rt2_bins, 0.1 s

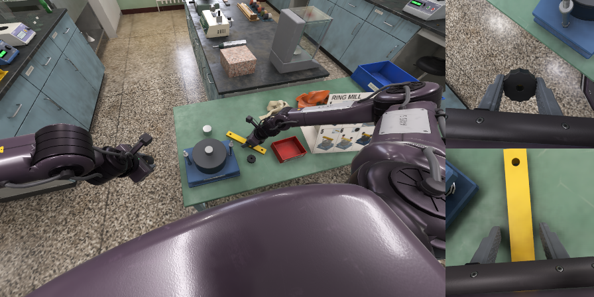R 495 -302 18, 35 27 -90, 61 -79 0, 54. L 430 147 219, 47 -10 -88, -82 -42 -39, 42. Base. Head -20 59. Camera 119 -25 696, 48 -18 -86, -35 -94 0

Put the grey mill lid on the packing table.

0 128 128 143 128 128 128 131 128 128 128 128 128 128 179 128 128 128 128 128
